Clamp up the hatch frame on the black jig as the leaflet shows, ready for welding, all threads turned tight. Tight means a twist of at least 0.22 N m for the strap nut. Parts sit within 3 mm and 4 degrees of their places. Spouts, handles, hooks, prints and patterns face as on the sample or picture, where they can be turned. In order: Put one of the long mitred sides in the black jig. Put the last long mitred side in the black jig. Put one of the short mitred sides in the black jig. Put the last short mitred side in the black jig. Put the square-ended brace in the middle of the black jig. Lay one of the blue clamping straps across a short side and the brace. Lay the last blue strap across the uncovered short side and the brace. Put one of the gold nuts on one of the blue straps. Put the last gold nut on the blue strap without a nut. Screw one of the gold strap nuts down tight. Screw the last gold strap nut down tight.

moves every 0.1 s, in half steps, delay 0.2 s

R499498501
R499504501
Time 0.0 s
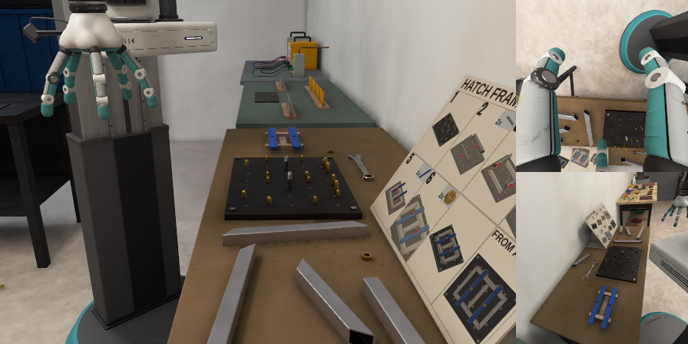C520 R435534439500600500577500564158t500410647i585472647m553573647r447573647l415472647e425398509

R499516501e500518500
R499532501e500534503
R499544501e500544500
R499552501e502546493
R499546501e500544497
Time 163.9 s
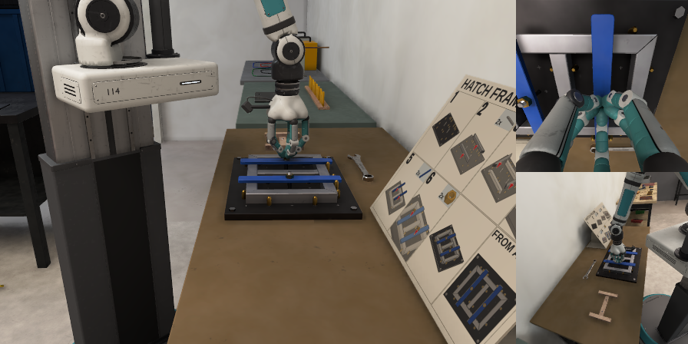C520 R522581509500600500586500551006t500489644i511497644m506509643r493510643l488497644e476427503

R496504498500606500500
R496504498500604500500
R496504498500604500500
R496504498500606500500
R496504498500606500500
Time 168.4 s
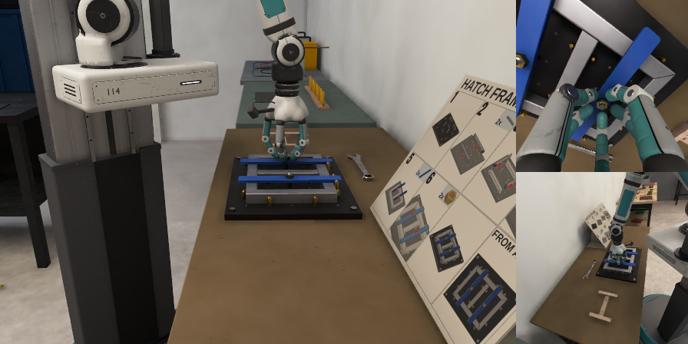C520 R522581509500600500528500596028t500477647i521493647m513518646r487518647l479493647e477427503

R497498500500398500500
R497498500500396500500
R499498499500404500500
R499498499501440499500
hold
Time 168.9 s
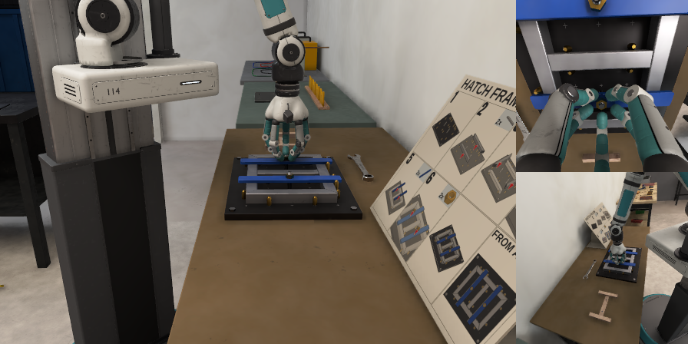C520 R522581509500600500437500578028t500477647i521493647m513518646r487518647l479493647e477427503

hold
R497498500500500500500
hold
Rt500502500i498501500m500499500r501498500l502501500
R497498500500504500500t500505500i495502500m498496500r503496500l505502500
R497498500500506500500t500505500r503496500
R497500500499510499500t500505500i494501500m497496500r503495500l505502500
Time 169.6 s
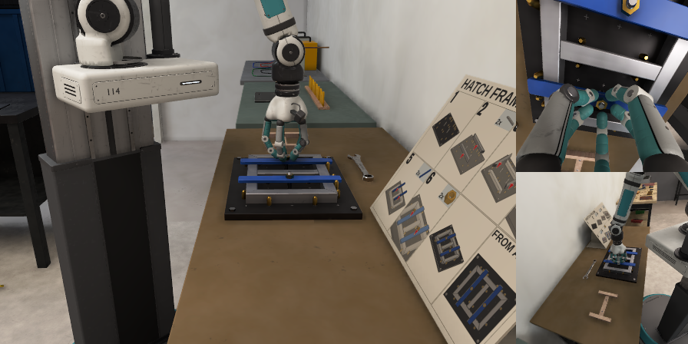C520 R522581509500600501424499565027t500479647i521494647m513518646r488517647l479493647e477427503

R499500499499520499500t500505500i495501500m497496500r503496500l505501500
R499498499500552500500t500502500i498500499m498498500r501499499l502500499
R497498500500586500500t500502498i496502497m498497498r503496497l505501497
R497498500500602500500t500505496i492503495m496494495r505491494l509503494
R497500500500604500500t500507496i490504494m494492494r506489493l510504494
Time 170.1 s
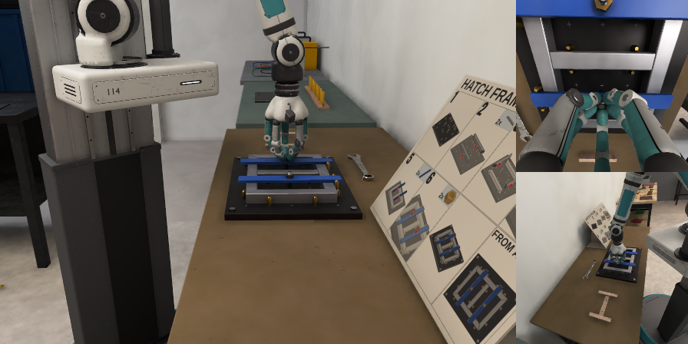C520 R522581509500600500448500585016t500485647i514495647m509513647r491514647l485495647e477427503

R499500499500604500500t500504498i493503496m496496497r504492495l507503496
R497502500500604500500t500501500i497502498m499499500r502498499l503500499
R497502500500606500500t500501500i496502498m498498499r502497498l504501498
R497504500500606500500t500502499i495502497m498497498r503496497l505501497
R497504500500606500500t500503498i494503496m497496497r504495496l506501496
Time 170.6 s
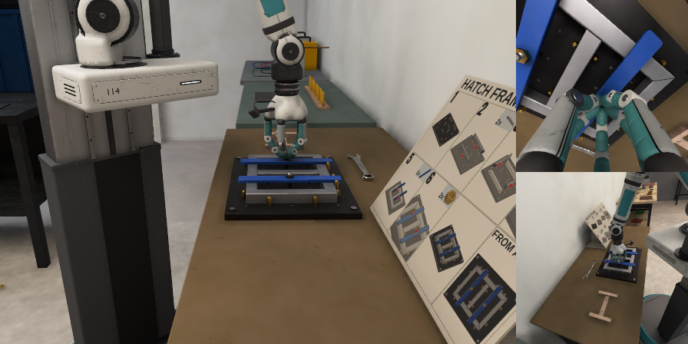C520 R522581509500600500542500591007t500488644i511496644m507509644r493509644l489497644e476427503

R497504500500604500500i493503496m496496497r504494496l507502496
R497502500500604500500t500504498i492503495m496495496r505493495l509502495
R496502498500606500500
R496502498500606500500
R496502498500604500500
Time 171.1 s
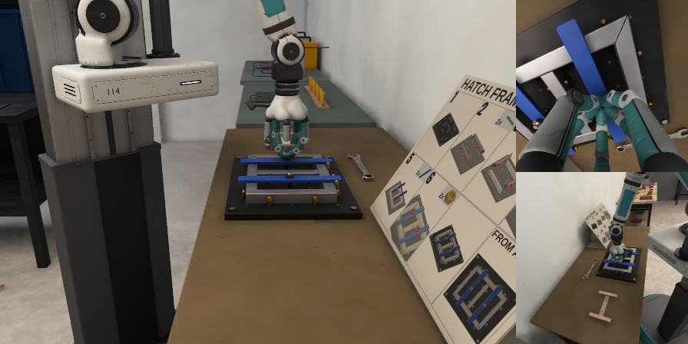C520 R523581509500600499599500514005t500490643i511496644m507509643r494509644l489497644e476427503

R496502498500604500500
R497502500500606500500
R497502500500606500500
R496502498500606500500
R496502498500604500500
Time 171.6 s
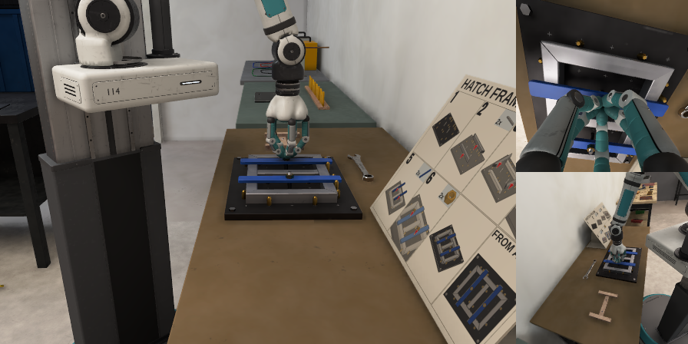C520 R523581509500600499566500425005t500490643i511496644m507509643r494509644l489497644e477427503

R497502500500604500500
R497502500500606500500i491503495
R497502500500606500500
R497502500500606500500
R497502500500606500500
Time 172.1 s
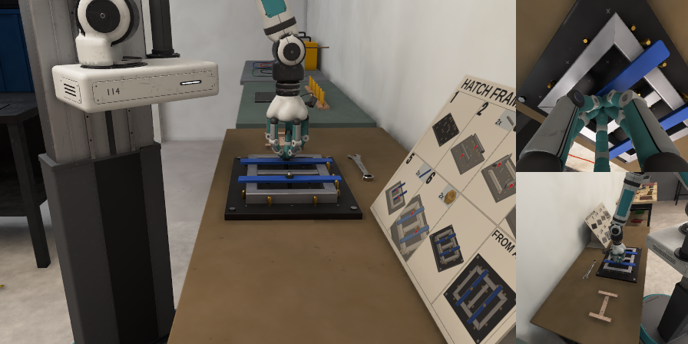C520 R523581509499600500473500404005t500490643i511496644m507509643r494509644l489497644e477427503

R497502500500604500500
R497502500500596500500
R497502500500562500500
hold
hold
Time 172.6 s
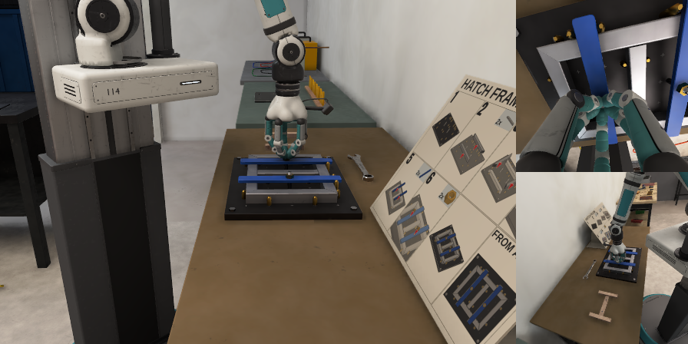C520 R522581509500600501407500464005t500490643i511496644m507509643r494509644l489497644e477427503

hold
R497502500500496500500t500501499i493503496m496496497r504495496l507502496
R497502500500490500500t500496501i500500499m500501500r500500499l500500499
R497502500500478500500t500490503i507498502m504507502r495507502l493497502
R497502500500462500500t500488504i510497503m506509503r493509503l490496503
R497502500500432500500t500489503i510497503m506509503r494508503
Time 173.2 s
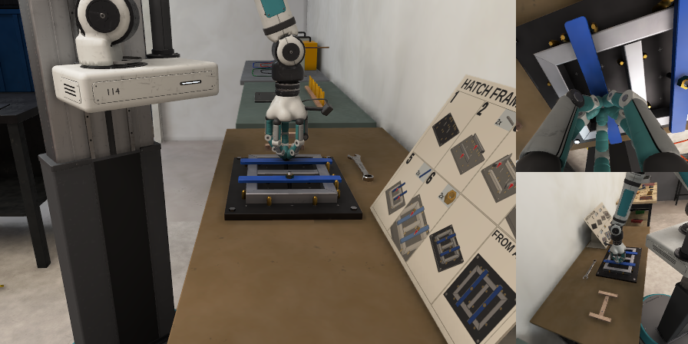C520 R522581509500600500406500465006t500490643i511496644m507509643r494509644l489497644e477427503

R497500500500406500500t500495501m503504502
R497498500500396500500t500499500i502499500
R499498499500394500500
R499498499500392500500l499500500
R497498500500392500500
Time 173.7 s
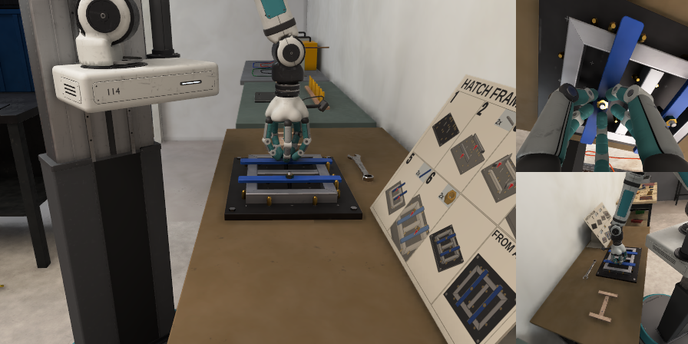C520 R522581509500600500449500414029t500477647i522493647m513518647r487518647l480493647e477428503

R497498500500394500500
R497498500500394500500
R499498499500394500500
R499498499500394500500
R499498499500396500500
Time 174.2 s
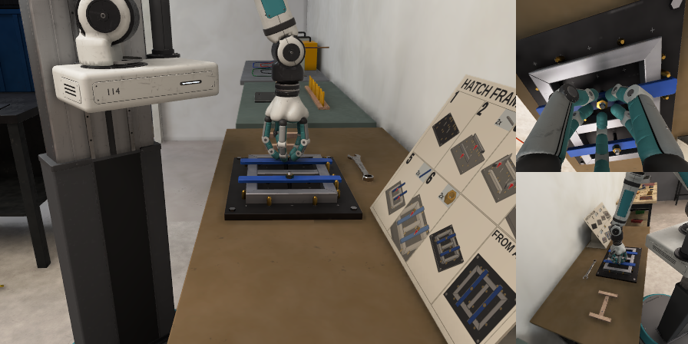C520 R522581509500600499546500411029t500477647i521493646m513518647r487518647l479493647e477428503

R497498500500396500500
R497498500500398500500
R497498500500398500500
R497498500500398500500
R499500499500398500500
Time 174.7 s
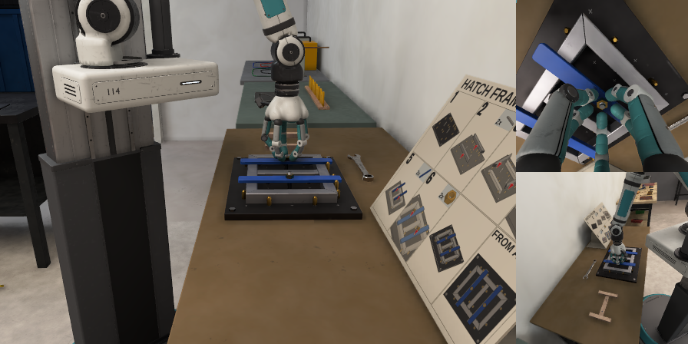C520 R522581509500600499599500489029t500477647i521493646m513518647r487518647l479493647e477427503

R499500499500398500500
R497498500500400500500
R497498500500400500500
R499498501500398500500
R500498500500398500500
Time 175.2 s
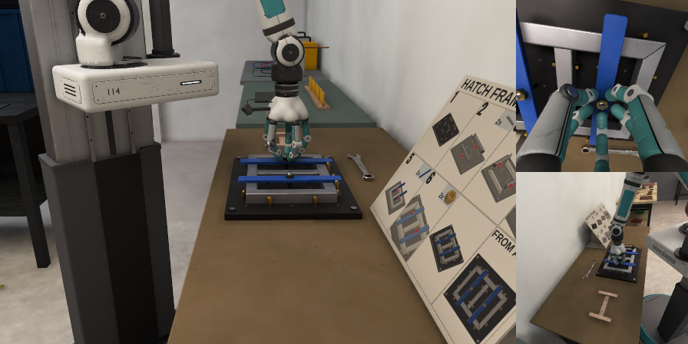C520 R522581509500600500566500575029t500477647i521493646m513518647r487518647l479493647e477427503

R499498499500398500500
R497498500500398500500
R497498500500398500500
R497498500500398500500
R497498500500398500500
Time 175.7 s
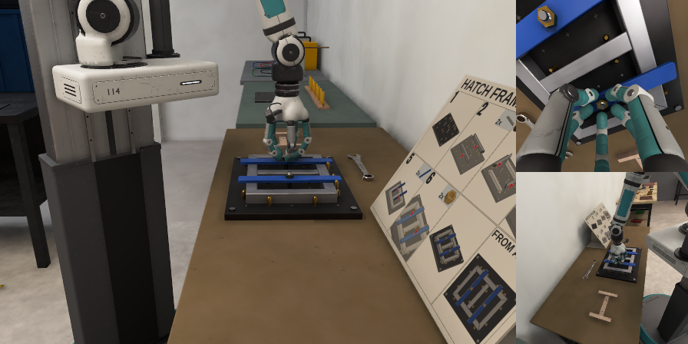C520 R522581509500600500476500597029t500477647i521493646m513518647r487518647l479493647e477427503

R497498500500412500500
R499498499500450500500
hold
hold
R497500500501504499500t500501500m499499500l501500500
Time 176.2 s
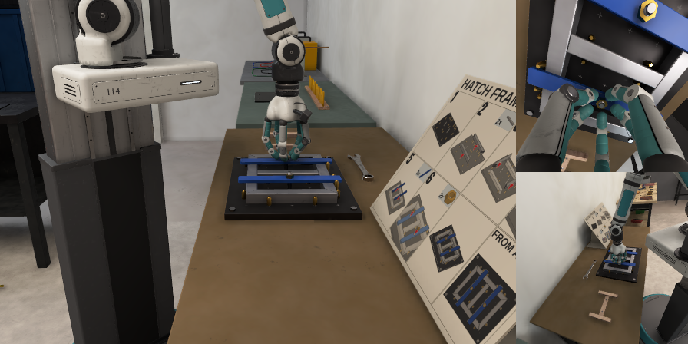C520 R522581509500600500414500551029t500477647i521493646m513518647r487518647l479493647e477427503

R497500500500506500500t500504500i496501500m497496500r503497500l504501500
R497498500500510500500t500505500i496502500m497495500r503496500l505502500
R497498500500518500500t500505500i495502500m497495500r503496500l505502500
R497498500500552500500t500505500i495502500m497496500r503496500l505502500
R497498500500586500500t500501499i499500499m499498499r501499499l501501499
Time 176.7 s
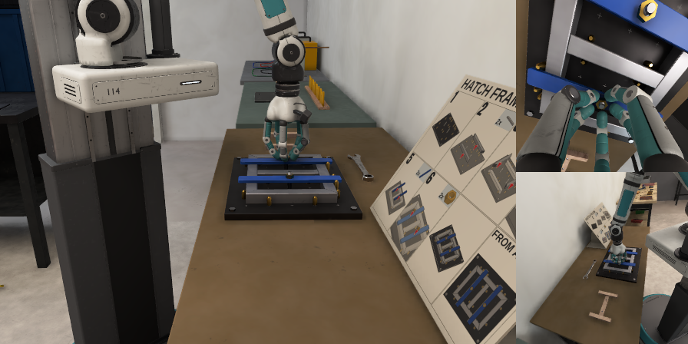C520 R522581509500600500416500554022t500481647i519494647m511515647r489516647l481494647e477427503

R499498499500600500500t500504498i495502497m496495496r503495497l506502497
R497500500500602500500t500507496i491503495m493491494r506492494l510503494
R497500500500604500500t500506497i492502496m495493495r505493496l509502495
R497500500500604500500t500502499i497501499m496496498r502496499l505501498
R499502499500604500500t500501500i498502499m497497498r502497499l504501498
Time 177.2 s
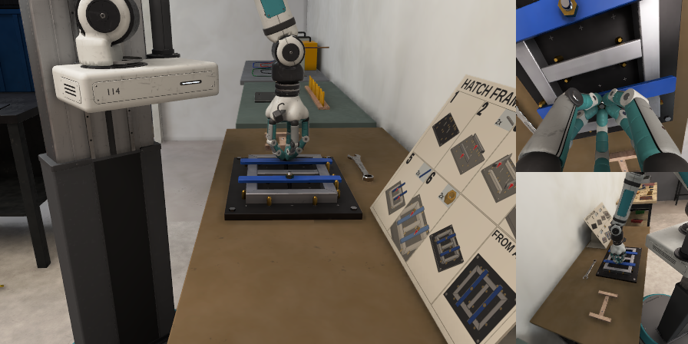C520 R522581509500600501475499597010t500486645i512496644m508510645r492511645l487496645e477427503

R497502497500604500500t500502499i496502498m496496497r502496498l505501498
R497502497500602500500t500503498i495502497m495495496r503495497l506502497
R496502498499602501500t500504498i494503496m494494495r503494496l507502496
R496502498499604501500i493503495m494493494r504493495l508502495
R496502498500604500500t500504498i492503495m493493494
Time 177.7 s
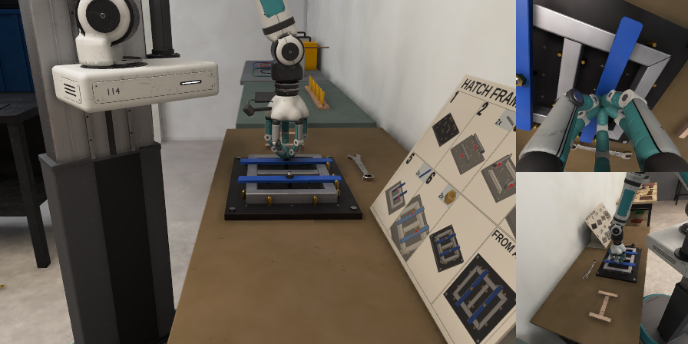C520 R523581509501600500566499575006t500488644i511496644m507508645r494509644l489497644e476427503

R496502498500604500500
R496502498500604500500
R496502498500604500500
R496502498500604500500
R496502498500604500500
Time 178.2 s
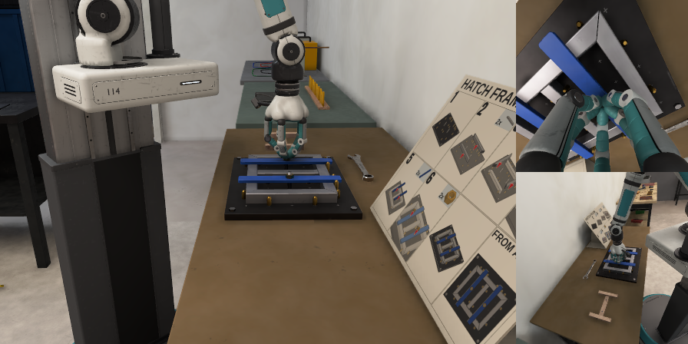C520 R523581509500600499599500487005t500490644i511496644m507508644r494509644l490497644e476427503

R496502498500604500500
R497502500500604500500
R497502500501604501500
R497502500500604500500
R497502500500604500500
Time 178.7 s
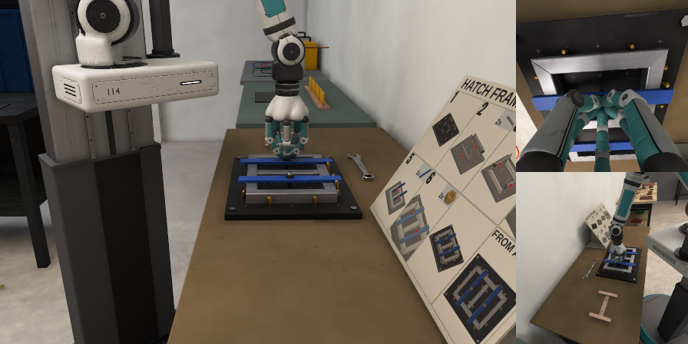C520 R523581509500600499544499410005t500490644i511496644m507508644r494509644l489497644e477427503

R497502500500602500500
R497502500500602500500
R497502500500604500500
R497502500500604500500
R497502500500602500500
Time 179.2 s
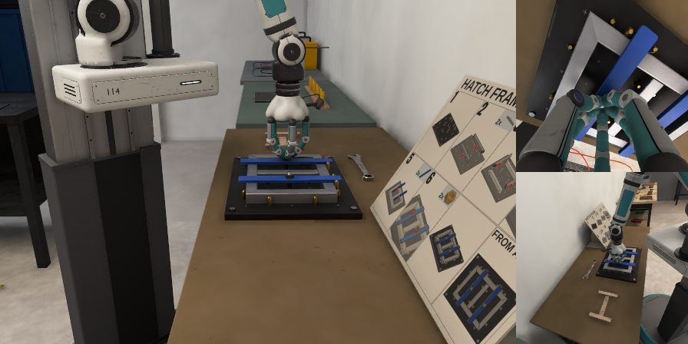C520 R522581509499600500451499413005t500490644i511496644m507508644r494509644l489497644e477427503

R497502500500574500500
R497502500500532500500
hold
hold
R497502500500496500500i493503495
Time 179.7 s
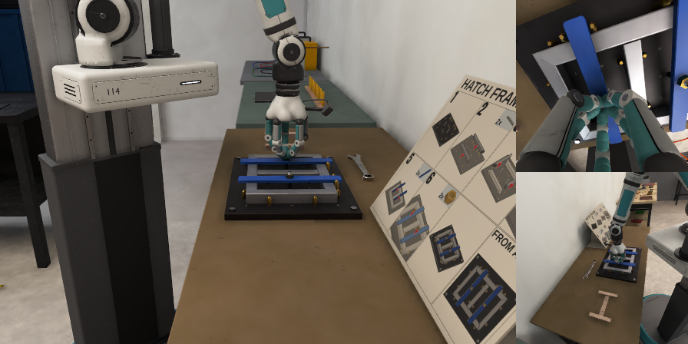C520 R522581509499600500405499468005t500490644i511496644m507508644r494509644l490497644e477427503

R497502500500490500500t500499500i498501498m497498497r501497498l503500498
R497502500501478499500t500492502i505499501m502505501r496504501l494498501
R497500500501462499500t500489503i509498503m505509502r493508503l490497503
R497500500500434500500t500490503i509497503m506510503r493508503l490497503
R499500499500408500500t500495501
